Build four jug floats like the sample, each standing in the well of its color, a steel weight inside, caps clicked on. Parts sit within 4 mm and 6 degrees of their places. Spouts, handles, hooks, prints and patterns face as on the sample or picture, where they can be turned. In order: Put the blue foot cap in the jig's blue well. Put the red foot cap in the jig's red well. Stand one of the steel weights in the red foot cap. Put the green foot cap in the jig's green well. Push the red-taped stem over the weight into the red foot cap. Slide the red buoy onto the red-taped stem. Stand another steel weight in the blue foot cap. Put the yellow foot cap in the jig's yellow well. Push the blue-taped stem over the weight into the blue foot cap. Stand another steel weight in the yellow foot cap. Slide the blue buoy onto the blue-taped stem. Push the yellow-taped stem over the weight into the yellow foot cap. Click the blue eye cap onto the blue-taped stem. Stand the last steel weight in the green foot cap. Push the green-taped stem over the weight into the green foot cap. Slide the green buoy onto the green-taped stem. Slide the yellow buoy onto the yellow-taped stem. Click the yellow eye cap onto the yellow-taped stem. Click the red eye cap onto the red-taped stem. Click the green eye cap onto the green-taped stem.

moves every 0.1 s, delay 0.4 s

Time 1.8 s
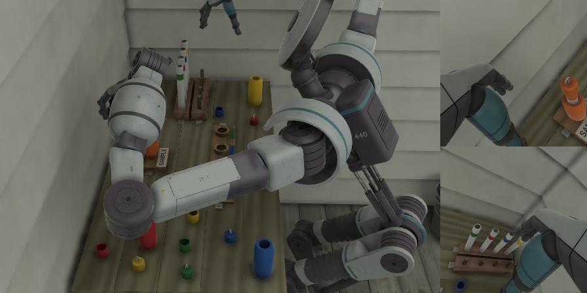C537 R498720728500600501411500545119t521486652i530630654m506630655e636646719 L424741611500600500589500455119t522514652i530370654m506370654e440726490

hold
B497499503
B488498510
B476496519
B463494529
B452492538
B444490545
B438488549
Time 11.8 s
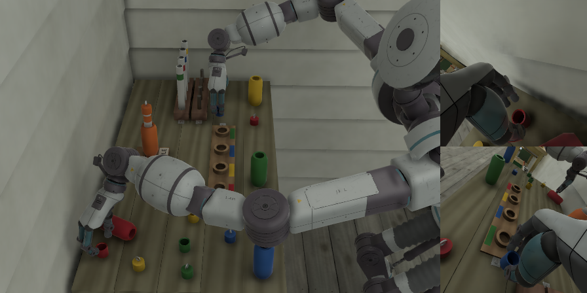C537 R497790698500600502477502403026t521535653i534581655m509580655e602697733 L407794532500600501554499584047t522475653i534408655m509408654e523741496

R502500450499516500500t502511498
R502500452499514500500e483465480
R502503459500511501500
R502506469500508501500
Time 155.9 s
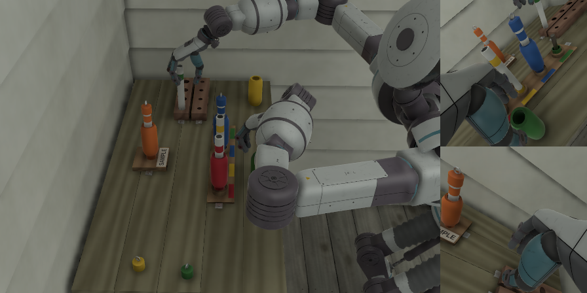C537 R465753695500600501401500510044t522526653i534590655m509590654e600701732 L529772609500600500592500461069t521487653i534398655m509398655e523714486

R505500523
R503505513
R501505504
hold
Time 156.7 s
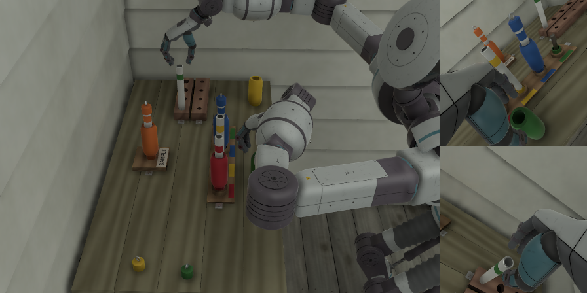C537 R460746715501600501400500505044t522526653i534590655m509590654e598701732 L529772609500600500592500461069t521487653i534398655m509398655e523714486

R500516500t500505500i500495500
R500530500t500505500i500495500m500496500
R500540501500500501500t499504500i500495500m500496500
R500546501t499504500i500495500m500496500e501515503
R500545501t500504500i500495500m500496500e502516503
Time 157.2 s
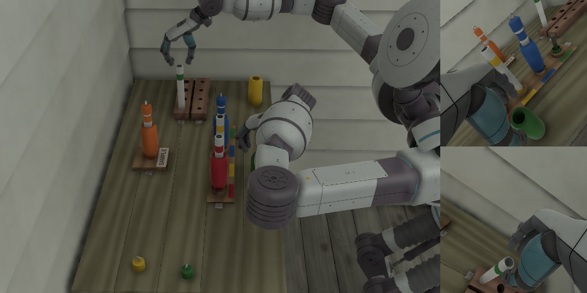C537 R460747715500600501400500505040t522528653i534588655m509589654e598701732 L529772609500600500592500461069t521487653i534398655m509398655e523714486

R500535500t500504500i500495500m500496500e498513501
R500522499t500504500i500495500m500496500
R501511499t500504500i500495500m500496500
Rt500499500i499500500m500496500
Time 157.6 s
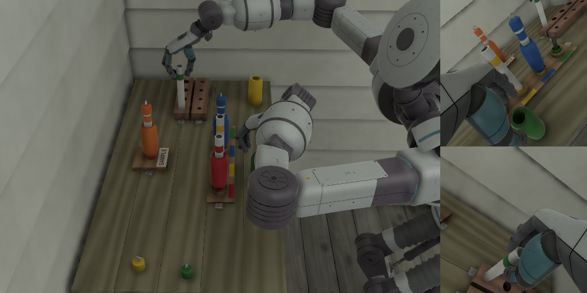C537 R460762715500600501400500505029t521533653i534581655m509583654e599705733 L529772609500600500592500461069t521487653i534398655m509398655e523714486

Ri500501500m500496501
Rt501505499i499496499m500499500
Rt502515496i499491498m500496498
R500502500t502524493i498488496m500493496
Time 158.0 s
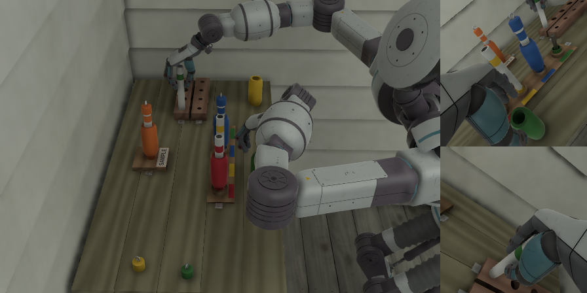C537 R460772715499600501400499505020t521537653i534576655m509578654e599709733 L529772609500600500592500461069t521487653i534398655m509398655e523715486

R500501500t502525492i498487496m500490496
R500496500m499490496
R500489500t503524492
R500476500t503518495i498490497m500493497
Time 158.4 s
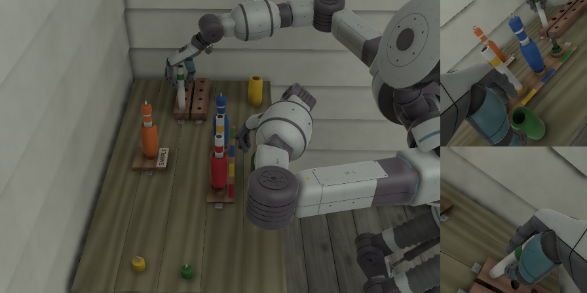C537 R460772715499600501400499505018t521538653i534575655m509576654e599709733 L529772609500600500592500461069t521487653i534398655m509398655e523715486

R501465499t502516495
R505457495t502518495m500493497
R511456491
R521464483t503520494i498488496m499492496
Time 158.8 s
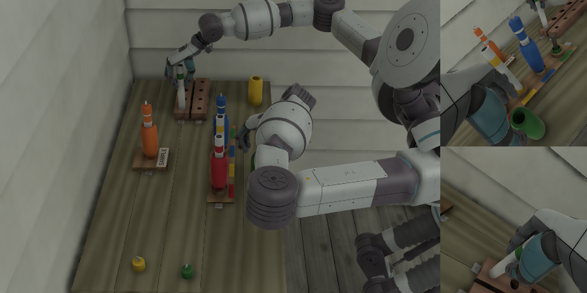C537 R460771715500600501400500505016t521539653i534575655m508576654e599708733 L529772610500600500592500461069t521487653i534398655m509398655e523715486

R530473475t503523493i498487496m499491496e520499508
R537481470t503524492i498486495m500490496
R539483467
R540484466
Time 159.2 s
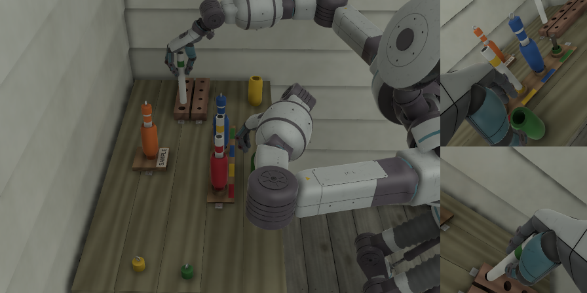C537 R462755713499600501400499505017t521539653i534575655m509576654e601704733 L529772609500600500592500461069t521487653i534398655m509398655e523715486

R540484466
R540485467
R538486469
R532490473
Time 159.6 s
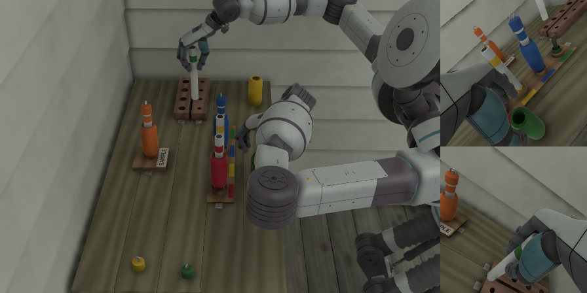C537 R475746701499600501400499505016t521540653i534575655m509576654e610703736 L529772610500600500592500461069t521487653i534398655m509398655e523715486

R526495478
R516501486e505504502
R508504493e501506501
R503505498e501505501
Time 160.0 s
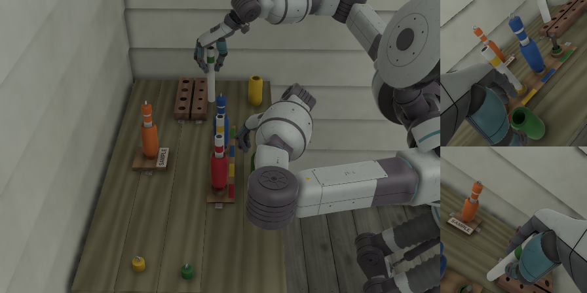C537 R491739687498600501400498505016t521540653i534575655m509576654e619704739 L529772609500600500592500461069t521487653i534398655m509398655e523715486

Re500501500
hold
R500499499
hold
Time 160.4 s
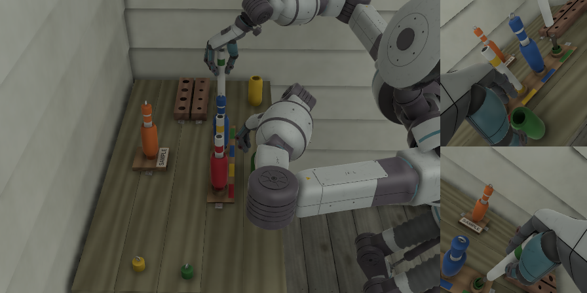C537 R498738680499600501400499505016t521540653i534575655m509576654e621705739 L529772609500600500592500461069t521487653i534398655m509398655e523714486

hold
R500506500
R500512499
R500517499
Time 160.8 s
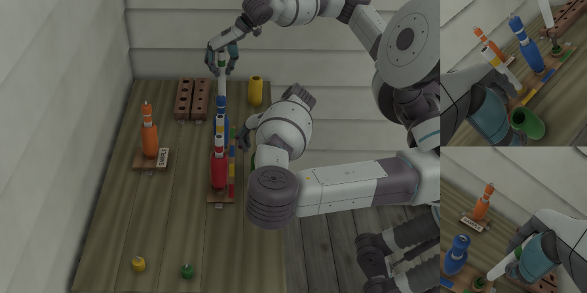C537 R499739680499600501400499505016t521540653i534575655m509576654e621705740 L529772609500600500592500461069t521487653i534398655m509398655e523714486

R499518499
R499514499
R500508499
R500506499
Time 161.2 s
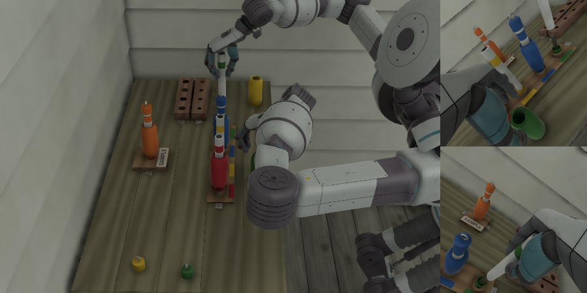C537 R499742680500600501400499505016t521540653i534575655m509576654e622706740 L529772609500600500592500461069t521487653i534398655m509398655e523714486

R500508500
R500513500
R500518500
R500523500
